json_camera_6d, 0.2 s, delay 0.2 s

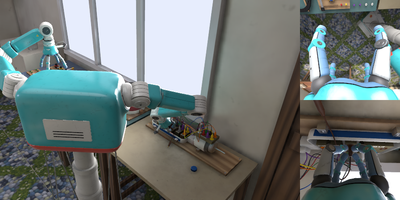R 127 177 1617, 41 49 77, -12 -81 58, 21, tips 0 -16 122, 14 0 121, 0 18 122, -17 0 122. L -566 -199 1465, -2 86 51, 100 4 -4, 126, tips 0 73 123, 73 0 123, 0 -73 123, -73 0 123. Base. Camera 1046, 2 -86 -50
{"right": {"position": [0.127, 0.177, 1.617], "rotation": [-0.903, 0.333, 0.272, -0.124, -0.808, 0.575], "gripper": 0.021, "thumb": [0.000, -0.016, 0.122], "index": [0.014, 0.000, 0.121], "middle": [0.000, 0.018, 0.122], "ring": [-0.017, 0.000, 0.122]}, "left": {"position": [-0.566, -0.199, 1.465], "rotation": [0.053, -0.504, 0.862, 0.998, 0.040, -0.038], "gripper": 0.126, "thumb": [0.000, 0.073, 0.123], "index": [0.073, 0.000, 0.123], "middle": [0.000, -0.073, 0.123], "ring": [-0.073, 0.000, 0.123]}, "base": [0.000, 0.000, 0.000]}

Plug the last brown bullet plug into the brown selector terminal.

{"right": {"position": [0.109, 0.190, 1.554], "rotation": [-0.976, 0.219, 0.001, -0.135, -0.605, 0.784], "gripper": 0.027, "thumb": [0.000, -0.021, 0.123], "index": [0.022, 0.000, 0.123], "middle": [0.000, 0.022, 0.123], "ring": [-0.022, 0.000, 0.123]}, "left": {"position": [-0.566, -0.199, 1.465], "rotation": [0.053, -0.506, 0.861, 0.998, 0.040, -0.038], "gripper": 0.126, "thumb": [0.000, 0.073, 0.123], "index": [0.073, 0.000, 0.123], "middle": [0.000, -0.073, 0.123], "ring": [-0.073, 0.000, 0.123]}, "base": [0.000, 0.000, 0.000]}
